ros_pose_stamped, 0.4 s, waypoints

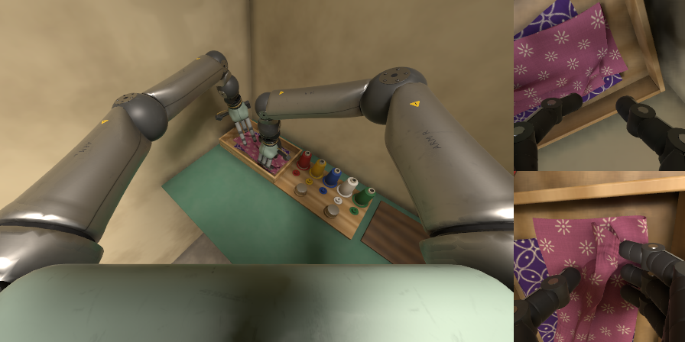R 596 -67 849, 14 -12 -98, -73 66 -18, 36, tips 0 -26 145, 23 25 146, 0 27 147, -23 26 147. L 750 59 915, 27 -17 -95, 93 30 21, 30, tips 0 24 145, 23 -103 129, 0 -23 147, -23 -103 129. Base. Head 0 56. Camera 125 0 1460, 56 0 -83, 0 -100 0
right_pose: {position: {x: 0.5957, y: -0.0668, z: 0.8486}, orientation: {x: -0.407, y: 0.909, z: -0.082, w: 0.040}}
right_gripper: {position: 0.0356}
right_thumb: {thumb_x: 0.0000, thumb_y: -0.0263, thumb_z: 0.1447}
right_index: {index_x: 0.0230, index_y: 0.0254, index_z: 0.1464}
right_middle: {middle_x: 0.0000, middle_y: 0.0269, middle_z: 0.1467}
right_ring: {ring_x: -0.0230, ring_y: 0.0263, ring_z: 0.1469}
left_pose: {position: {x: 0.7505, y: 0.0595, z: 0.9152}, orientation: {x: 0.592, y: 0.790, z: 0.011, w: 0.160}}
left_gripper: {position: 0.0297}
left_thumb: {thumb_x: 0.0000, thumb_y: 0.0244, thumb_z: 0.1451}
left_index: {index_x: 0.0230, index_y: -0.1029, index_z: 0.1290}
left_middle: {middle_x: 0.0000, middle_y: -0.0230, middle_z: 0.1471}
left_ring: {ring_x: -0.0230, ring_y: -0.1030, ring_z: 0.1289}
base: {forward: 0.0000, left: 0.0000, turn_left: 0.000}
head: {pan: 0.001, tilt: 0.977}

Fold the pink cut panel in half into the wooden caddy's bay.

right_pose: {position: {x: 0.5997, y: -0.0588, z: 0.8446}, orientation: {x: -0.408, y: 0.912, z: -0.046, w: 0.025}}
right_gripper: {position: 0.0287}
right_thumb: {thumb_x: 0.0000, thumb_y: -0.0206, thumb_z: 0.1437}
right_index: {index_x: 0.0230, index_y: 0.0224, index_z: 0.1454}
right_middle: {middle_x: 0.0000, middle_y: 0.0236, middle_z: 0.1456}
right_ring: {ring_x: -0.0230, ring_y: 0.0222, ring_z: 0.1457}
left_pose: {position: {x: 0.7500, y: 0.0597, z: 0.9149}, orientation: {x: 0.592, y: 0.790, z: 0.011, w: 0.160}}
left_gripper: {position: 0.0292}
left_thumb: {thumb_x: 0.0000, thumb_y: 0.0246, thumb_z: 0.1450}
left_index: {index_x: 0.0230, index_y: -0.1029, index_z: 0.1292}
left_middle: {middle_x: 0.0000, middle_y: -0.0231, middle_z: 0.1470}
left_ring: {ring_x: -0.0230, ring_y: -0.1030, ring_z: 0.1290}
base: {forward: 0.0004, left: 0.0005, turn_left: 0.000}
